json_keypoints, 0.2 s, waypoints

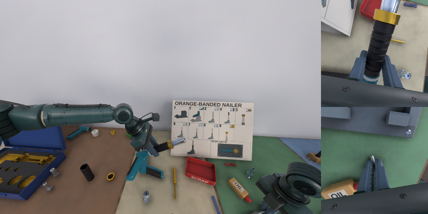R 302 -358 15, 0 -2 -100, -94 -35 1, 5. L 415 53 145, 0 -53 -85, -100 0 0, 29. Base. Camera 120 8 526, 86 8 -50, 9 -100 0
{"right": {"points": [302.2, -356.4, 134.6, 313.9, -353.9, 14.5, 290.3, -362.6, 14.7]}, "left": {"points": [415.5, 116.7, 246.9, 390.8, 53.3, 145.1, 439.5, 53.2, 145.0]}, "base": [0.0, 0.0, 0.000]}

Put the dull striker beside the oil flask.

{"right": {"points": [301.3, -357.6, 136.1, 321.9, -350.8, 16.0, 280.4, -366.1, 16.2]}, "left": {"points": [425.0, 90.9, 249.5, 414.8, 42.1, 139.9, 435.2, 41.1, 140.4]}}
